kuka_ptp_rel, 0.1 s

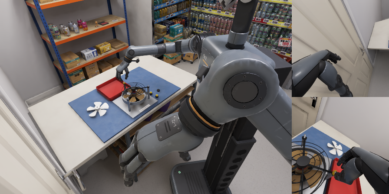R joints 2 63 -1 84 82 -56 -32, 529 -535 187, -1 1 -100, 93 36 0, 21, tips 17 28 124, 25 66 125, 6 66 125, -13 40 67. L joints -5 88 50 121 94 -97 28, 429 416 615, 0 0 -100, -100 0 0, 96, tips 17 13 122, 29 -106 123, 6 -107 125, -18 -107 121. Torso joints 863. Base. Camera 459 602 946, -6 -76 -65, -99 12 -5

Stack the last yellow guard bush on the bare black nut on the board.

R: PTP_REL {A1 0.36, A2 -0.52, A3 -0.44, A4 -0.81, A5 -0.14, A6 0.32, A7 -0.61}
R: GRIP(21.7)
